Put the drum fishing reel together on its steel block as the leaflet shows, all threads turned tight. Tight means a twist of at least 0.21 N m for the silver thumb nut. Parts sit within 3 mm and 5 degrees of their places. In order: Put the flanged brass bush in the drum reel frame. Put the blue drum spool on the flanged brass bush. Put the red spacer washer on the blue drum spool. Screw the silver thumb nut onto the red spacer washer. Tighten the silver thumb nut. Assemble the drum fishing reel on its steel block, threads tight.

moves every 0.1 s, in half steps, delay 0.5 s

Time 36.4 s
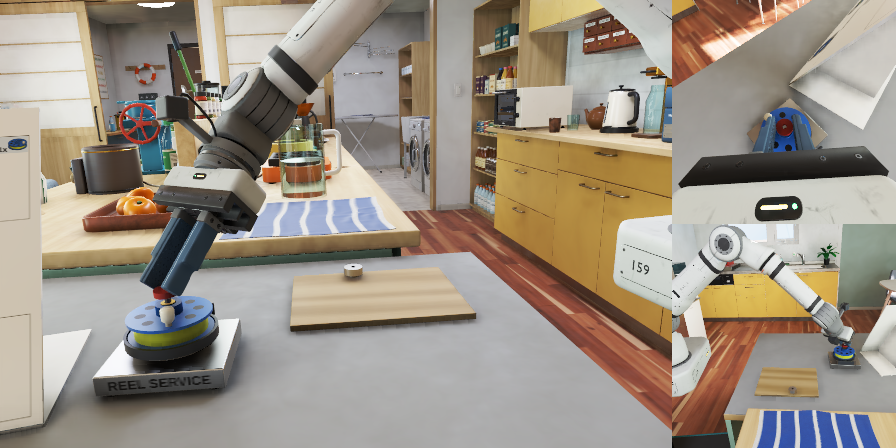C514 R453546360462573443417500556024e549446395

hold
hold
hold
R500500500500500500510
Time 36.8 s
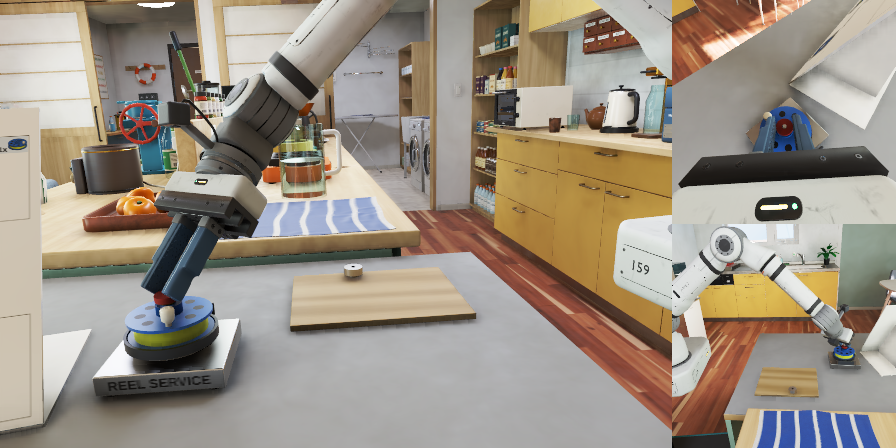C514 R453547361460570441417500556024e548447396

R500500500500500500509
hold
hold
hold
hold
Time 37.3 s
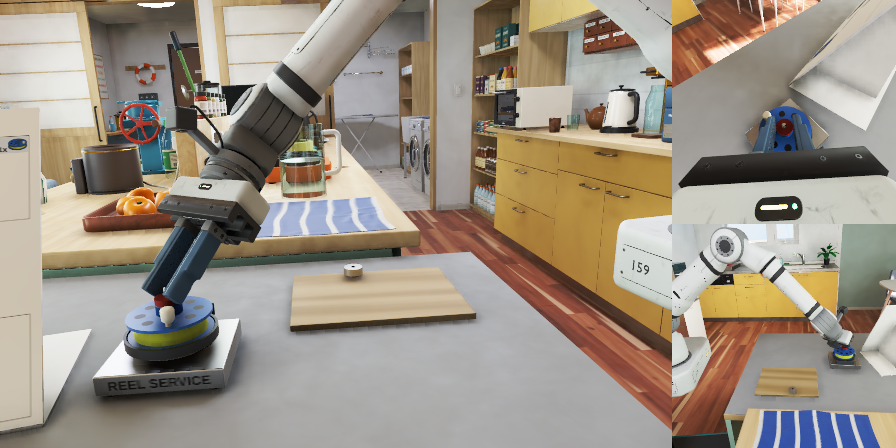C514 R453548361459568439417500556024e548447396

R500490500
R501480502500502500500
R509474513500510500500
R518476526499524498517
R531486546501542496500
R543498564504556495500
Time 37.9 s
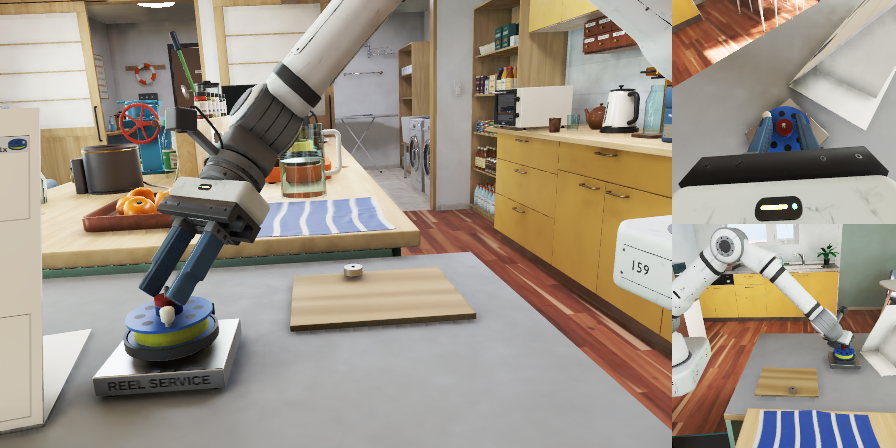C514 R453547361459568439417500556033e548447396

R550506576508562494500
R553510579511564491500
R555512577514564485500
R555512571514562481500
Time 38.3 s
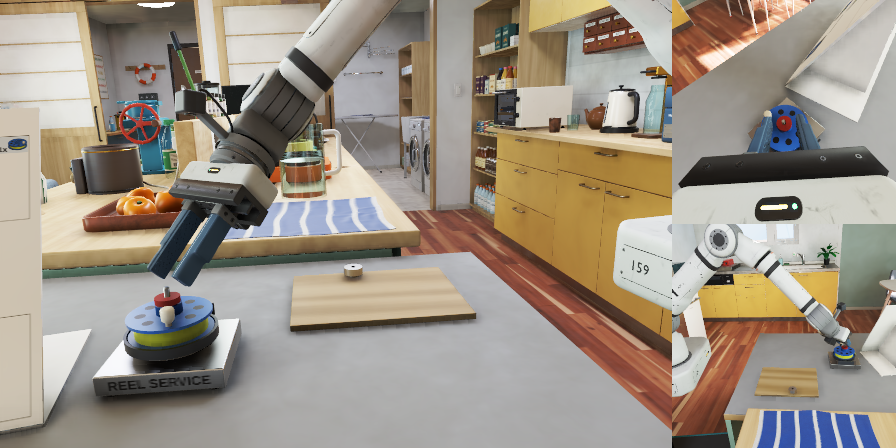C514 R456543365451569446427501568042e554440397

R541508553511546484500
R526506532507528489500
R518506519505516491500
R512504516502514492500
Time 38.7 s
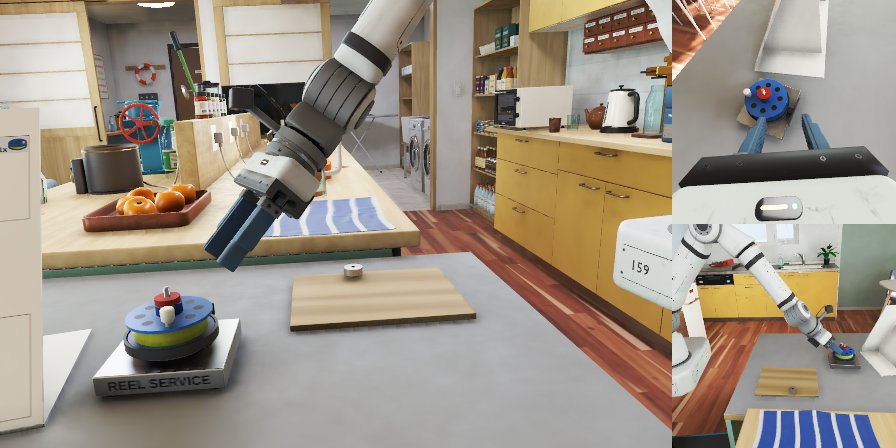C514 R466545380438575475462499592050e564431396

R508502510501510496500
R503500505
R501500502
hold
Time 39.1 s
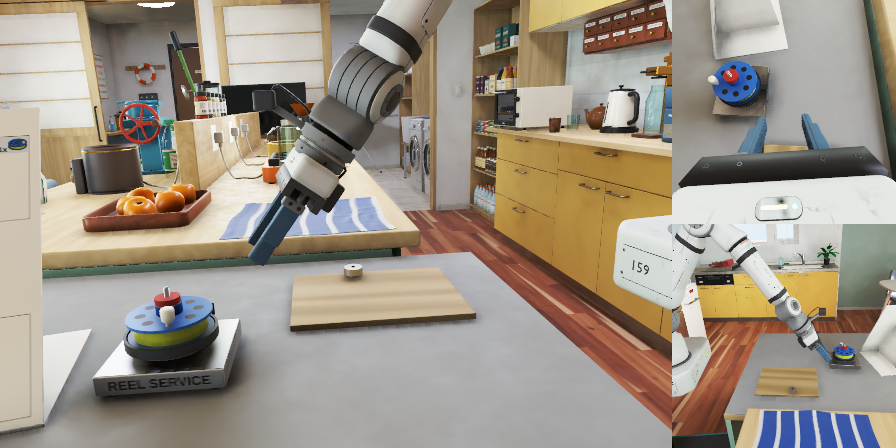C514 R473546388441581494485496599050e568428395

hold
hold
hold
hold
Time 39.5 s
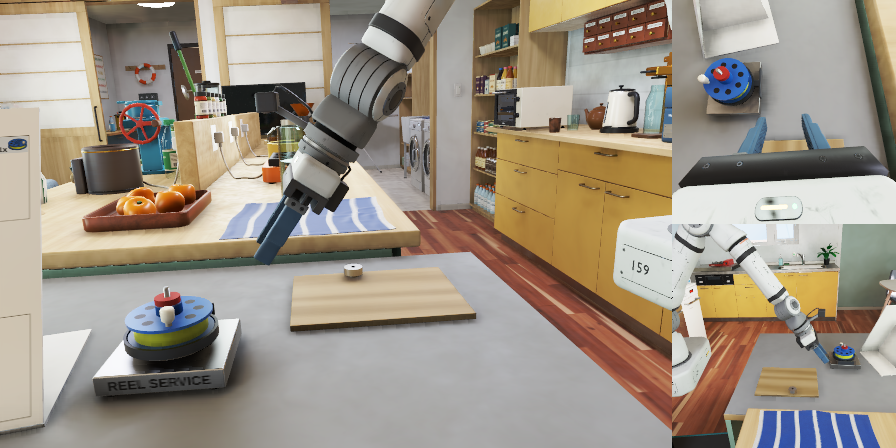C514 R474546390443582497489496599050e568428394

hold
R506500508
R512502516
R523502529
R533502538
R545500554
R558500568
R562500575502502501500
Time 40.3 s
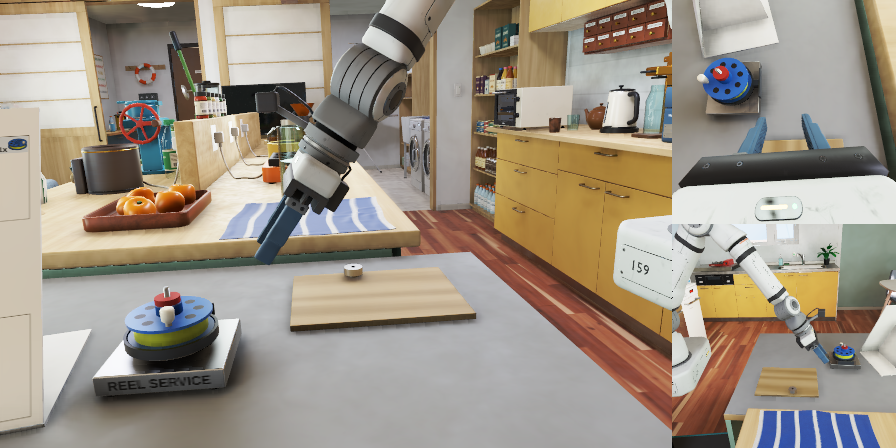C514 R475546391443582497489496599050e569427395

R559500572
R550500559
R541500548
R530500535
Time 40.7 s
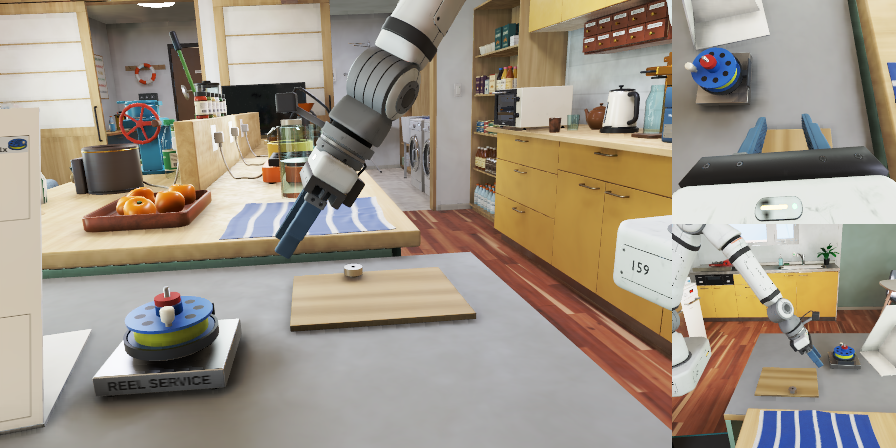C514 R482547399443582496489497599050e573424400

R520500524
R509500513
R503500505
hold
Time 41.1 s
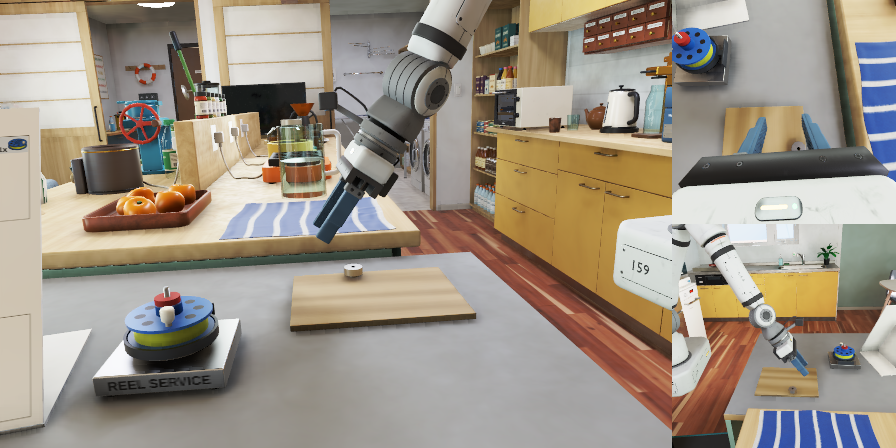C514 R493547413443582497489496599050e579421406

hold
hold
hold
hold
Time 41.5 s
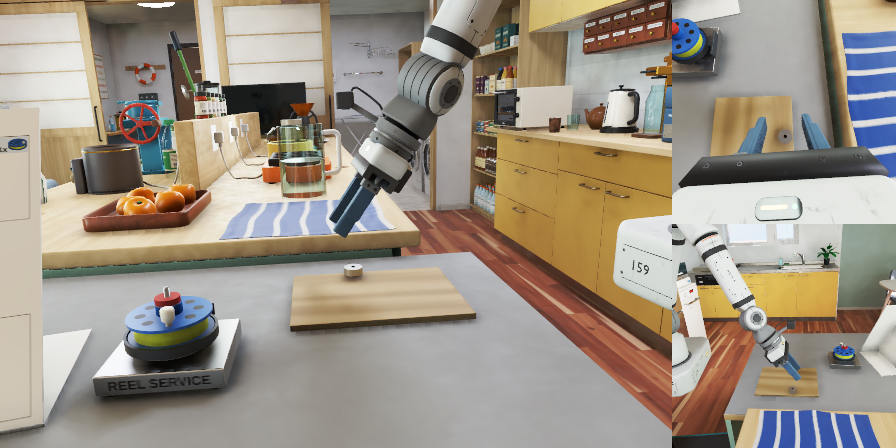C514 R497547417443582497489496599050e580421407

R500502500501504498500
R502502501501508496500
R504506501502514492500
R505508504501520488500
R505512505500528484500
R505512505501532482500
R507512504500536479500
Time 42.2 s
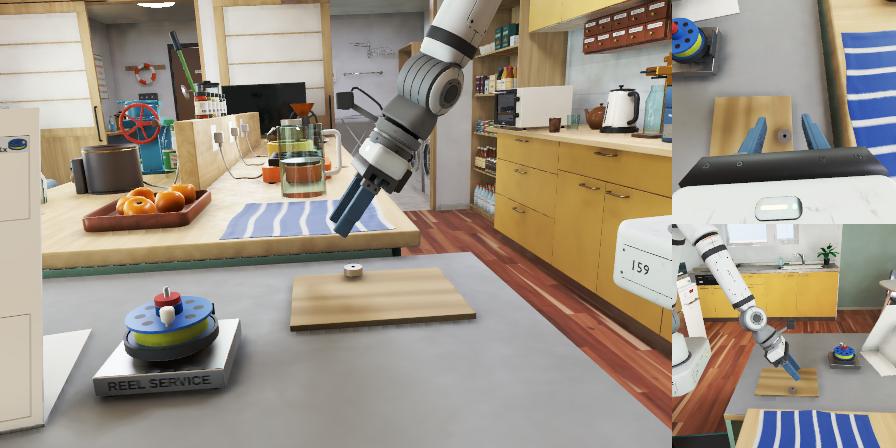C514 R497547417443582498491496600050e580421407

R508512502496536478500
R508514500494534478500
R508514500492534477500
R508512500489534478500
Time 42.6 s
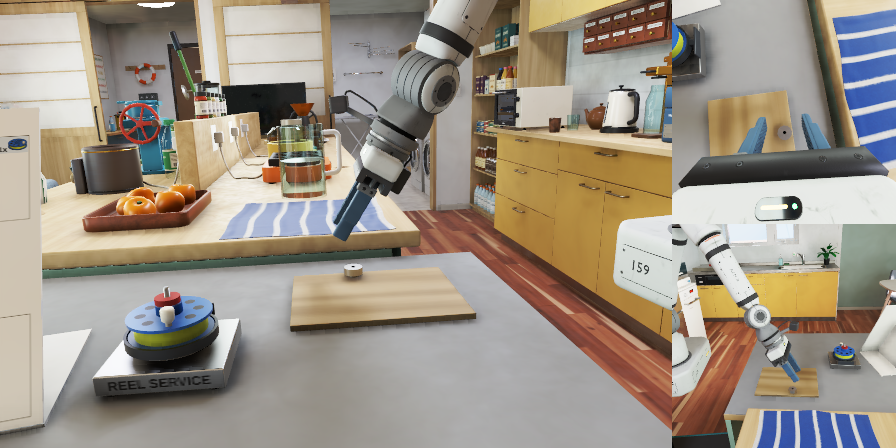C514 R498549418451587507506495600050e579422404

R508510500487534480500
R508510500487532480500
R507510498485532479500
R507510496484528481500
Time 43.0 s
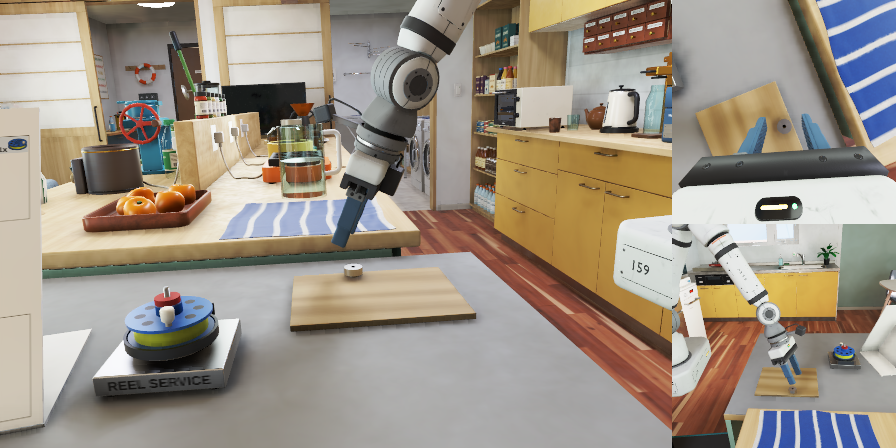C514 R499552418468593515529495596050e575424403

R507508496484526483500
R507506498487522486500
R502506499489518489500
R502504499492510492500
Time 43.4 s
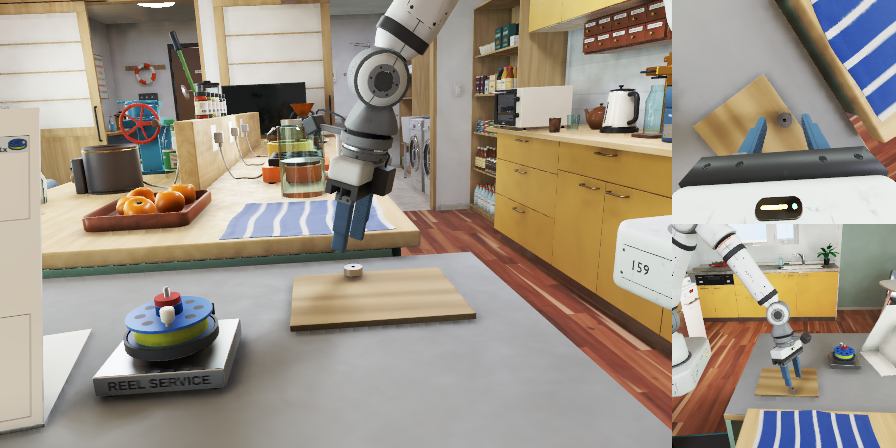C514 R500553418482598512548497588050e572426404

R502502499495506495500
hold
hold
hold
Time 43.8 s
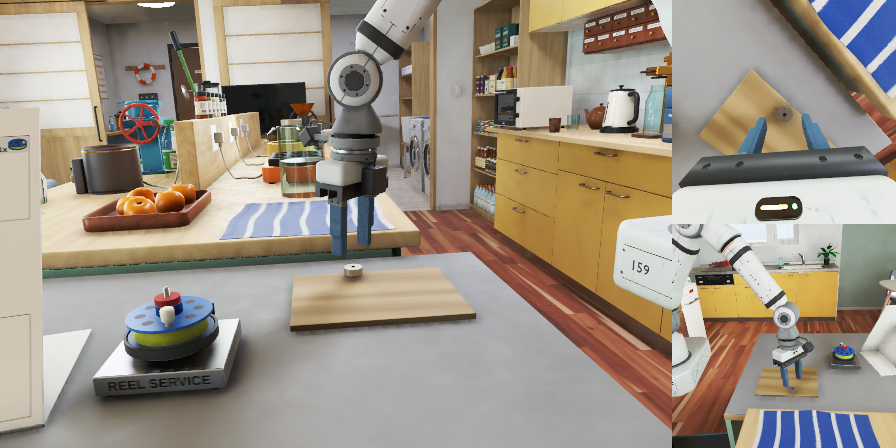C514 R502555417497600503564499577050e567429406

hold
hold
R499510502500500500489
R499520502
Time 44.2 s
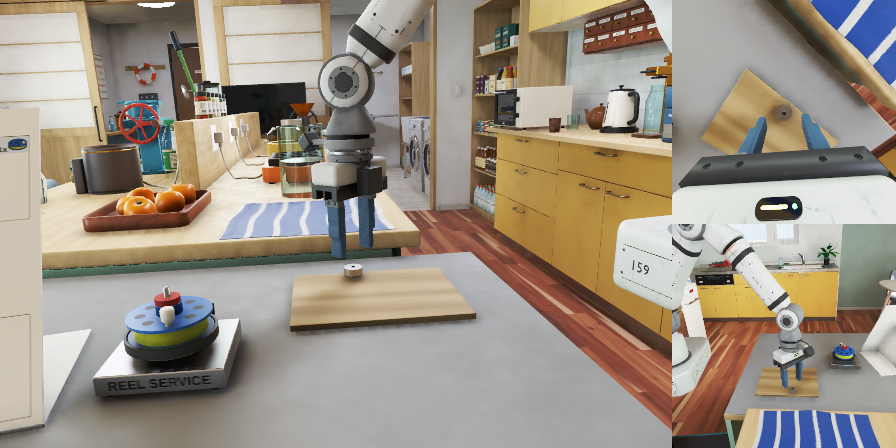C514 R502556417500600500567500574050e566430407

R499530502
R499532502
R499528502
R499520502
R500510500
hold
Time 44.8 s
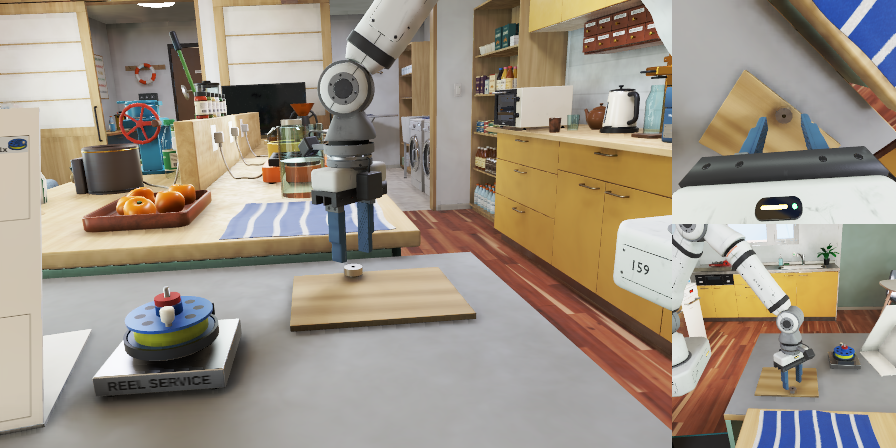C514 R502559417500600500567500574039e564432407

R500500500
hold
hold
R500500500500500500461
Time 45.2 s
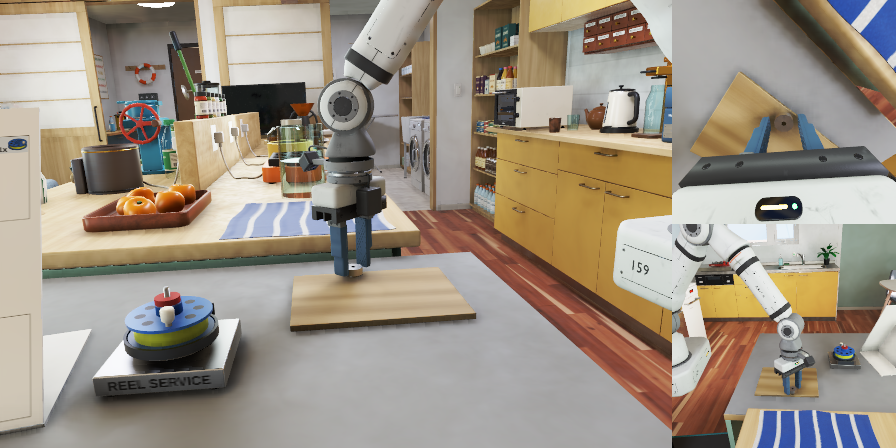C514 R502564418500600500567500574039e561434408

hold
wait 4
R500494500
R501486498
R492474490
